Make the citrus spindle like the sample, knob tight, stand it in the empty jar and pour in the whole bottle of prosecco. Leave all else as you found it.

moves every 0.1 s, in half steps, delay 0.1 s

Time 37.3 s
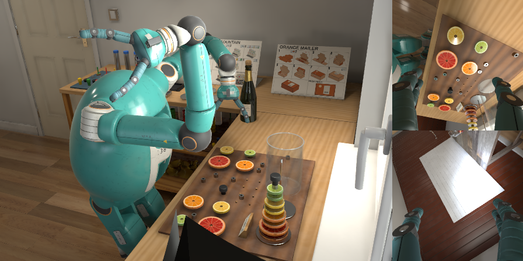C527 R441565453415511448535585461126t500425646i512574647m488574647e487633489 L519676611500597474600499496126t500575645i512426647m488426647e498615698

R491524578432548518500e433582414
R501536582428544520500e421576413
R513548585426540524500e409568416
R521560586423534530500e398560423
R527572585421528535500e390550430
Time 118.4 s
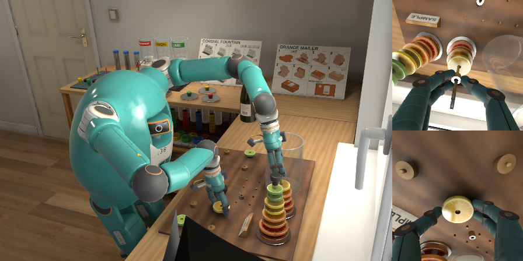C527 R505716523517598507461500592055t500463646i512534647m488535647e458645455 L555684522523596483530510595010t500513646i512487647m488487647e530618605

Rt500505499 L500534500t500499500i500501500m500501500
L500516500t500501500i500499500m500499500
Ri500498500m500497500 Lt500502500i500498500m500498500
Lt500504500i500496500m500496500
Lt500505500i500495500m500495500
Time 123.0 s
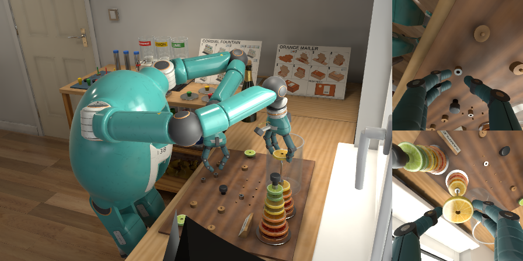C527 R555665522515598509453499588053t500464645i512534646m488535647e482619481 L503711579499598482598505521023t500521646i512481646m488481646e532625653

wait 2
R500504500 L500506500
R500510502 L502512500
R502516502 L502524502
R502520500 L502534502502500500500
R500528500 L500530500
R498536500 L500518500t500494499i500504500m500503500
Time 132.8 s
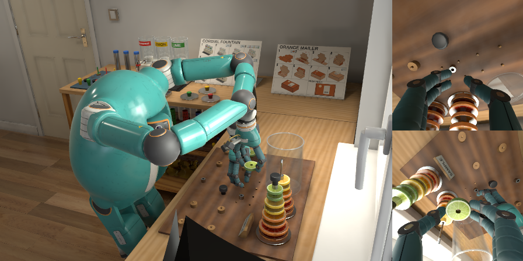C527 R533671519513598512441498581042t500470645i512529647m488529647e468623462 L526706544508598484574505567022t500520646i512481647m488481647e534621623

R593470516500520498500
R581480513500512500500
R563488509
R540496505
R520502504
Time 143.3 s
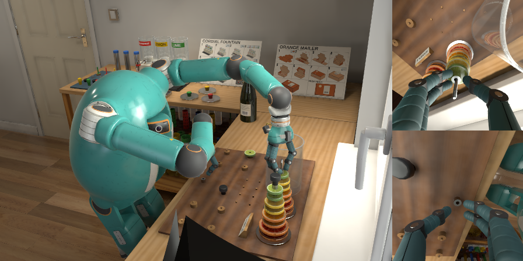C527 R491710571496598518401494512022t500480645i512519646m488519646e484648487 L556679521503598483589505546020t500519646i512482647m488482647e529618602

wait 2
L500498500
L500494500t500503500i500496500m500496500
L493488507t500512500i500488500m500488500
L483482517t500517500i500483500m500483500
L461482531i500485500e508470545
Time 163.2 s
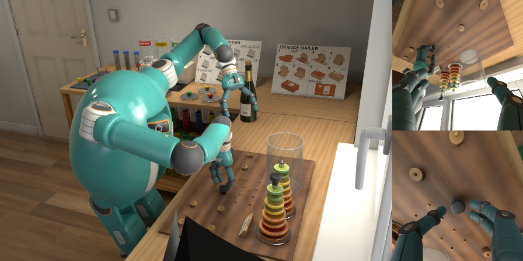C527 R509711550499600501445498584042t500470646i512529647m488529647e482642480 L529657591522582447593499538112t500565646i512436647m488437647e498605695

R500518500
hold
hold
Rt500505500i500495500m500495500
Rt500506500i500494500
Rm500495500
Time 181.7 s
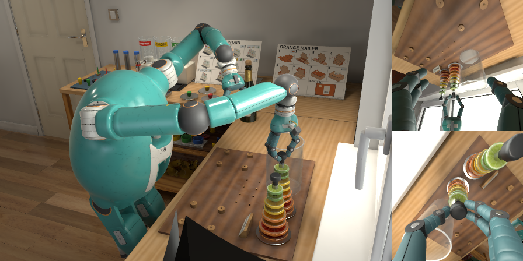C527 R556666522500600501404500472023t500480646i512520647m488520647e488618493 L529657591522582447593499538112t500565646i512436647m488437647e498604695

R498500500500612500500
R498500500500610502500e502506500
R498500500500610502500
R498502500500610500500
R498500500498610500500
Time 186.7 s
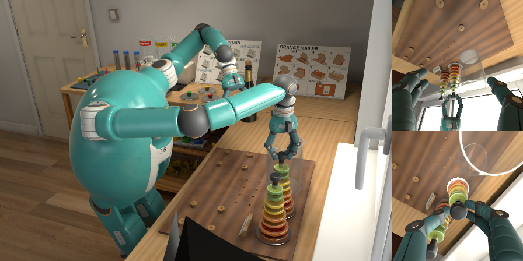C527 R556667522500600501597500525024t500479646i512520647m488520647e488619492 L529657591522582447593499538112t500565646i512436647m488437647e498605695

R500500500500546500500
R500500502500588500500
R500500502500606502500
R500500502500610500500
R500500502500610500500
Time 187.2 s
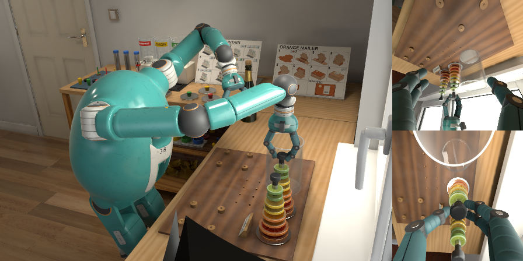C527 R556667522500600501593501462024t500479646i512520647m488520647e488619492 L529657591522582447593499538112t500565646i512436647m488437647e498605695

R500500500500610500500
R500500500500610500500
R500500500500610500500
R502500500500612500500
R502500500500612502500
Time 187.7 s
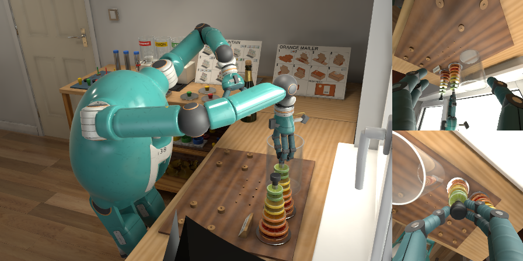C527 R556667522500600502516501401024t500479646i512520647m488520647e488619492 L529657591522582447593499538112t500565646i512436647m488437647e498605695

R500500500500610502500
R500500500498610500500
R500500500498610500500
R500500500500612500500
R500500500500612500500
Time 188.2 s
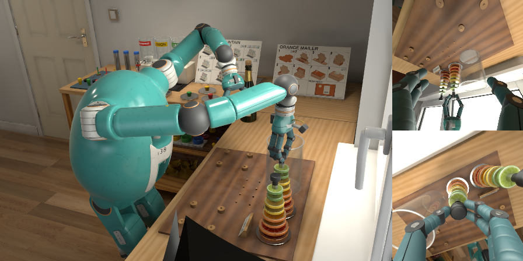C527 R556667522500600501424500436024t500479646i512520647m488520647e488618493 L529657591522582447593499538112t500565646i512436647m488437647e498605695

R500500500500610500500
R500502500500610500500
R498502500500610500500
R498500500500610500500
R500500500500612502500e500506502
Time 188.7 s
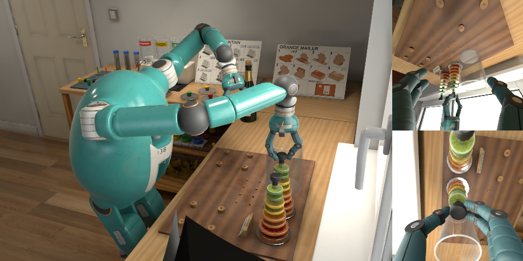C527 R556667522500600501405500532024t500479646i512520647m488520647e488618493 L529657591522582447593499538112t500565646i512436647m488437647e498605695

R500502500500612502500
R498502500500610500500
R498500500498610500500
R498502500500612500500
R500502500500612500500
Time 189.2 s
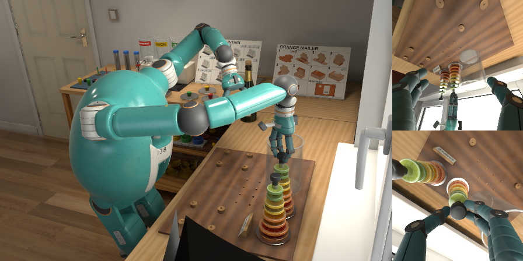C527 R556667522500600501479499598024t500479646i512519647m488520647e488618493 L529657591522582447593499538112t500565646i512436647m488437647e498605695

R498502500500610500500t500506498i500496499m500496499
R498502502500610502500t500502500i500499500m500498500
R500500500500604502500t500499500i500501500m500501500
R500500500500566500500t500498500i500502500m500502500
Rt500496500i500504500m500503500
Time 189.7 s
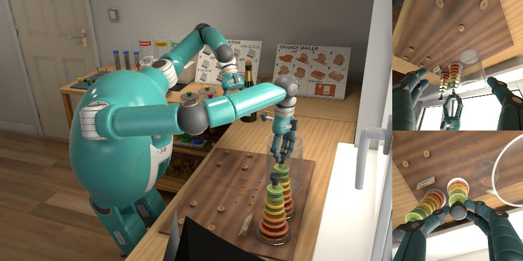C527 R556667522499600501569499572026t500478646i512520647m488521647e488617493 L529657591522582447593499538112t500565646i512436647m488437647e498605695

R500502500500504500500t500496500i500505500m500504500
Ri500504500
R500500500i500502500
R500498500500470500500t500500499
R500500500500426500500m500500499
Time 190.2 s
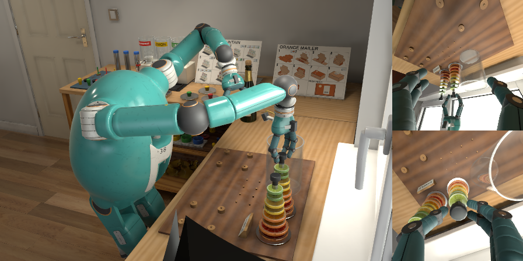C527 R556667522500600501570499571034t500474646i512525647m488525647e487617492 L529657591522582447593499538112t500565646i512436647m488437647e498605695

R502500500500398500500
R502500500500392500500
R502500500500390500500
R500500498500390500500
R500500500502390500500
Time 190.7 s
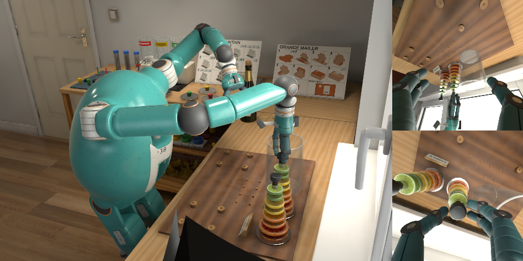C527 R556667522500600501484499599034t500474645i512525647m488525646e488618493 L529657591522582447593499538112t500565646i512436647m488437647e498605695

R502500500502388500500
R502502500500388500500
R500500500500390500500
R500500502500390500500
R502500502500390498500
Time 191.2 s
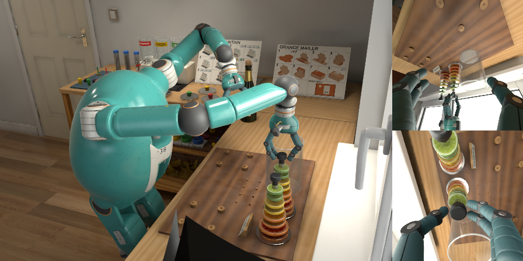C527 R556667522499600501407499537034t500474645i512525647m488525646e488618493 L529657591522582447593499538112t500565646i512436647m488437647e498605695

R500500502502390500500
R500500500502390500500
R500500500500390500500
R500500500500390498500
R500498502500388500500
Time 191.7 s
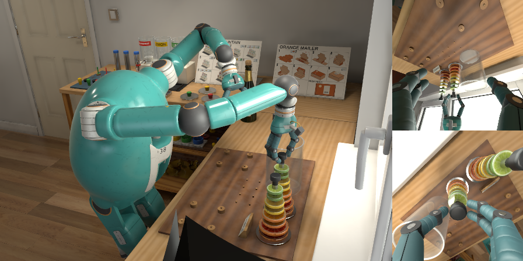C527 R556667522500600501420500439034t500474645i512525647m488525646e488619493 L529657591522582447593499538112t500565646i512436647m488437647e498605695

R498500502500390500500
R498500502502390500500
R500500500502390500500
R500500500500390500500
R498500500500388498500
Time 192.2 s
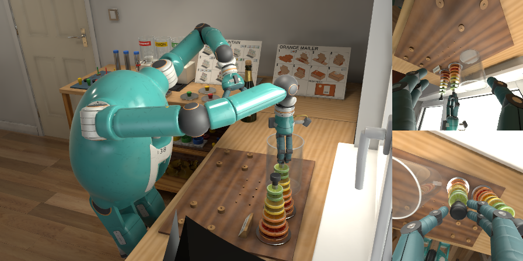C527 R556667523499600501511501401034t500474645i512525647m488525646e488619493 L529657591522582447593499538112t500565646i512436647m488437647e498605695

R498500500502388500500
R498500498500390500500
R500500500500390500500
R500500498500390500500i500498499
R500500500502390500500t500505500i500494499m500496500
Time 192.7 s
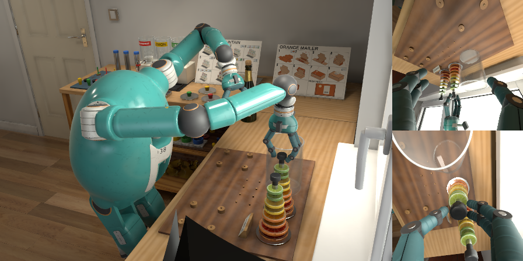C527 R556667522500600501591501458034t500474645i512525647m488525646e488619492 L529657591522582447593499538112t500565646i512436647m488437647e498605695

R498500498502390500500i500494500
R500500498500418500500m500496500
R500502500500462500500t500505500i500495500m500496500
R500502500t500499500i500500499m500495500
Rt500502499i500498499m500499500
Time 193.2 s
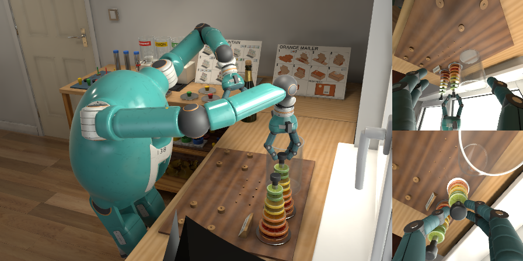C527 R556667522500600502597500525025t500479646i512520647m488521647e488620492 L529657591522582447593499538112t500565646i512436647m488437647e498605695

Rt500505498i500495498m500497499
R500500500498528500500t500507498
R500500500498572500500t500505499
R500500502500602500500i500496499
R500500502500610500500
R500500500500610500500
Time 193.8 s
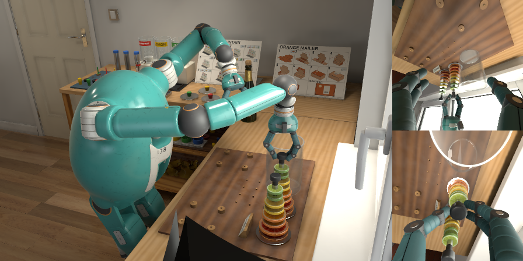C527 R556667522500600501598500480024t500479645i512520646m488521647e488619492 L529657591522582447593499538112t500565646i512436647m488437647e498605695

R500500500500610500500
R500500500500612500500
R500500500500612500500m500496499
R500500500500610500500t500505498i500495499
R500500500500610500500t500506498m500495498
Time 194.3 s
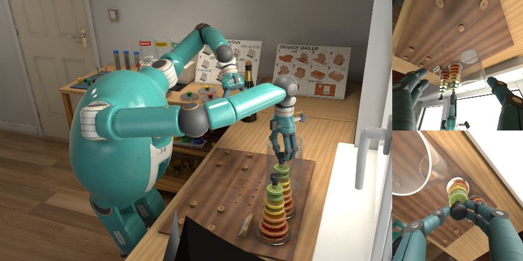C527 R556667523500600501533501406024t500479645i512520646m488521647e488619493 L529657591522582447593499538112t500565646i512436647m488437647e498605695

R500500500500610502500
R500500500500612502500
R500500500498612500500m500496499
R500500500498610500500
R500500500500610500500
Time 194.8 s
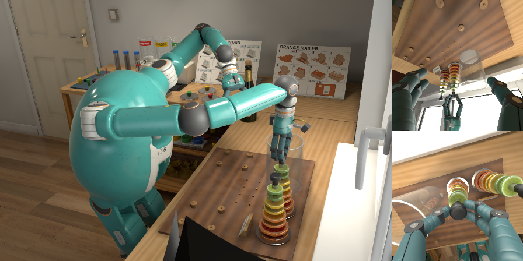C527 R556667522500600501436501423024t500479645i512520647m488520646e488618493 L529657591522582447593499538112t500565646i512436647m488437647e498605695

R500500500500610500500
R500500500500610500500
R500502500500612500500
R500502500500612500500e502506500
R500500500500610502500
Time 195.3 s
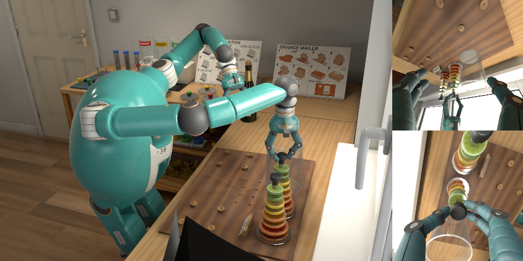C527 R556667522500600501401500515024t500479645i512520647m488521646e488618493 L529657591522582447593499538112t500565646i512436647m488437647e498605695

R500500500500610502500
R498500500500610500500
R498500500500610500500
R500502500500612500500
R500502502498612500500
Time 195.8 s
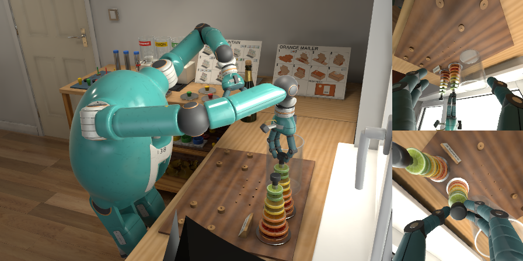C527 R556667522500600502462498592024t500479645i512519647m488521646e488618492 L529657591522582447593499538112t500565646i512436647m488437647e498605695

R500500502498610500500
R500502500500610500500t500503499i500498499m500498499
R500502500500610500500t500499500i500501500m500501500
R500500500500582500500t500498500i500502500m500502500
R500500500500540500500t500497500i500503500m500503500
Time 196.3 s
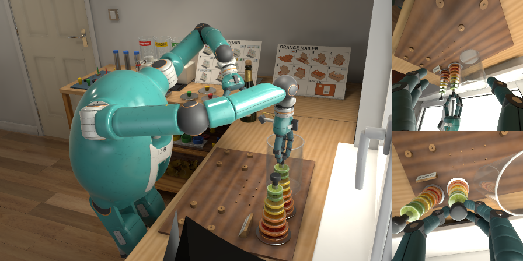C527 R556667522500600501559499580025t500478645i512520647m488521646e487617492 L529657591522582447593499538112t500565646i512436647m488437647e498605695

Ri500503500m500503500
Rt500498500m500501500
Ri500502500m500501500
R500500500500472500500i500502500
R500500500500432500500
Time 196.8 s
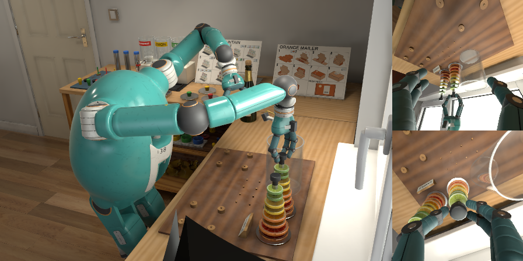C527 R556667522500600501573499569031t500475645i512523647m488524646e487617492 L529657591522582447593499538112t500565646i512436647m488437647e498605695

R500502500500406500500
R502502500500400500500
R502500500500400500500
R502500500502398500500
R500500500502398500500
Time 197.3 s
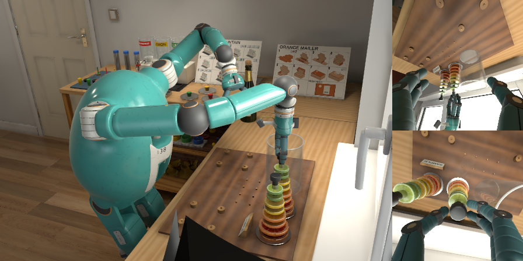C527 R556667522500600501502499600032t500475645i512525647m488524646e488618492 L529657591522582447593499538112t500565646i512436647m488437647e498605695

R500500500500398500500
R502500500500398500500
R502500502500398500500
R500500502500400500500
R500500500500400500500
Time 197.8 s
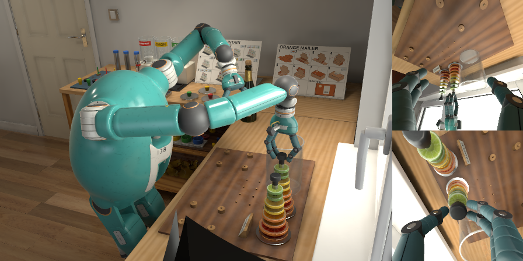C527 R556667522500600502419499559032t500475645i512525647m488524646e488618493 L529657591522582447593499538112t500565646i512436647m488437647e498605695

R500500500500398500500
R500500500500398498500
R500500502502398498500
R500500500500398500500
R500500500500398500500
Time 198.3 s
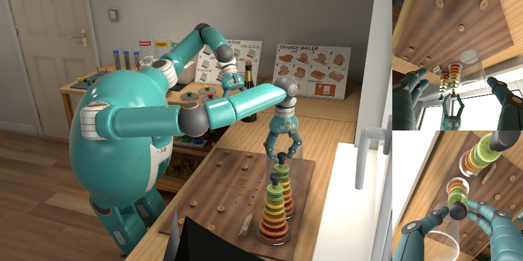C527 R556667522500600502405501469032t500475645i512525647m488524646e488619493 L529657591522582447593499538112t500565646i512436647m488437647e498605695

R500500502500398500500t500501500i500499500
R498500500500400500500t500505500i500495500m500496500
R498500500500400500500
R500500500500424500500t500505500i500495500m500496500
R500500500500464500500t500499500i500495500m500496500
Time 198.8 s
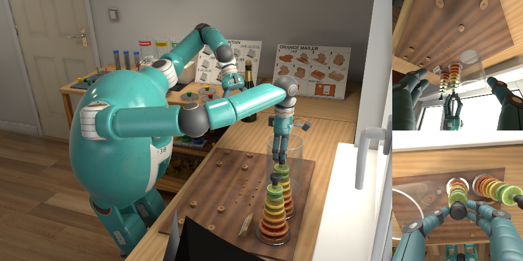C527 R556667522500600501469501405027t500478646i512522647m488522646e488619493 L529657591522582447593499538112t500565646i512436647m488437647e498605695

Rt500501499i500499499m500500501
R500500500t500519492i500485494m500487495
Rt500536481i500474488m500475489
R500504502500524500500t500543472i500466483m500467483
R500508500500558500500
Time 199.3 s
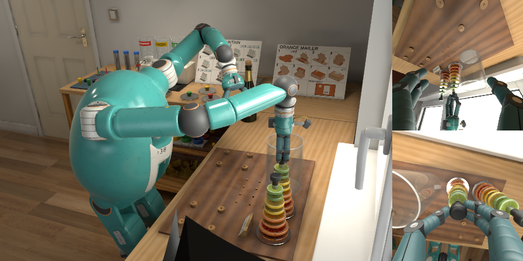C527 R556667522500600501484501401022t500480645i512519646m488519646e488619493 L529657591522582447593499538112t500565646i512436647m488437647e498605695

R500514498500576500500t500540473i500466483m500467483
R500518498500568500500
R500522498500556502500t500539474
R500526498502552502500
R500528498502552502500
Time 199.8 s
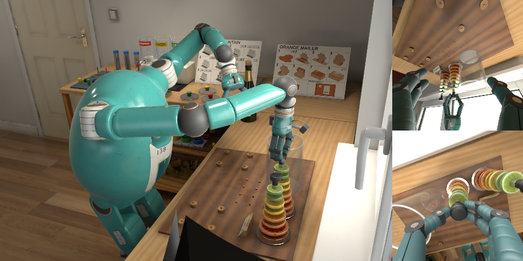C527 R556668523501600501435501424020t500482644i512519646m488519645e488619493 L529657591522582447593499538112t500565646i512436647m488437647e498604695

R498528498500550502500
R498528498500550502500
R500526498500552502500
R500526498500552502500
R498526500500550502500
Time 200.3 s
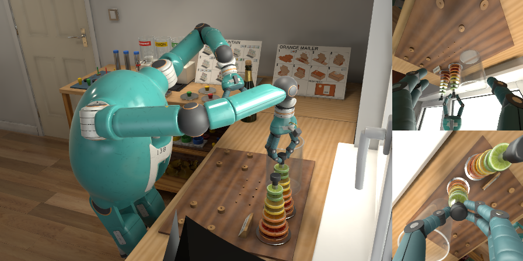C527 R556668522500600501407501462020t500482644i512519645m488519645e488619493 L529657591522582448593500538112t500565646i512436647m488437647e498605694

R498526500500550502500
R498526500500550502500
R498526498500552502500 L502498500
R498526500500552502500
R498526500500552502500
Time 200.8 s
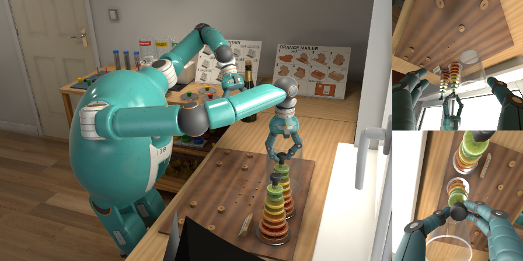C527 R556668522500600501400500508020t500481644i512519645m488518645e488619493 L529657591522582447593499538112t500565646i512436647m488437647e498605695

R498526500500552502500
R498526500500546502500
R500526498500534502500
R500526498500524500500
R500526498498520500500
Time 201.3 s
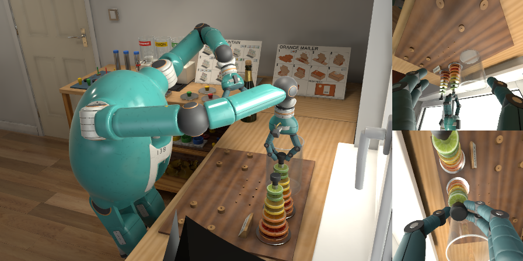C527 R556668522500600502411499546020t500482644i512519645m488519645e488619493 L529657592522582447593499538112t500565646i512436647m488437647e498605695

R500526498498520502500
R502528498500520502500
R502502498500496500500
hold
hold
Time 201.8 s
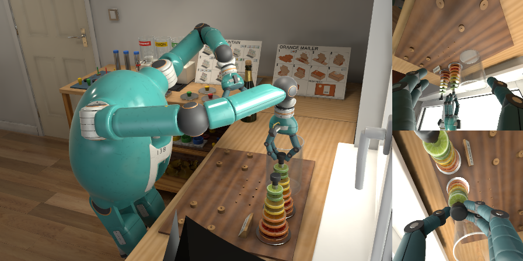C527 R556668522500600502416499555020t500482644i512519646m488519645e488619493 L529657592522582447593499538112t500565646i512436647m488437647e498605695

hold
L500502500
Rt500528486i500477491m500478491
Rt500507498i500494499m500494499
Rt500499500i500501500m500501500
Rt500498500i500502500m500502500
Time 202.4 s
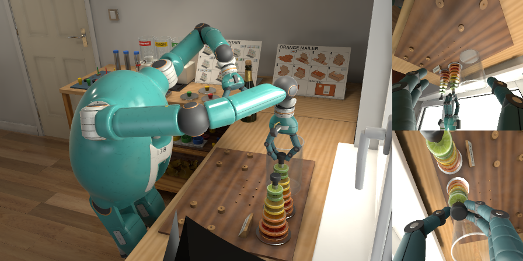C527 R556668522500600502415499553022t500481644i512520646m488520646e488618493 L529657592522582447593499538112t500565646i512436647m488437647e498605695

Rt500497500i500503500m500503500
Rt500495500i500505500m500505500
Rt500490500i500508500m500508500
Rt500492501i500508500m500509500
Ri500505500m500506500
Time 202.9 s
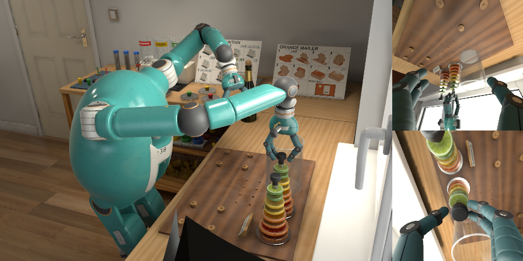C527 R556668522501600501415500553037t500473644i512527646m488527646e488619492 L529657591522582447593499538112t500565646i512436647m488437647e498605695

Ri500502500m500502500
R500502502500508500500
R500502500500538500500
R500502500500564500500
R500500500500576500500
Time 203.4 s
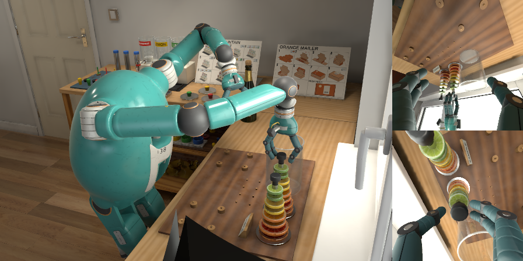C527 R556668522501600501427500568044t500469645i512530646m488530646e488618492 L529657591522582447593499538112t500565646i512436647m488437647e498605695

R500500500502578500500
R500502500502578500500
R498504500500568502500
R498502500500538502500
R500500500500512500500
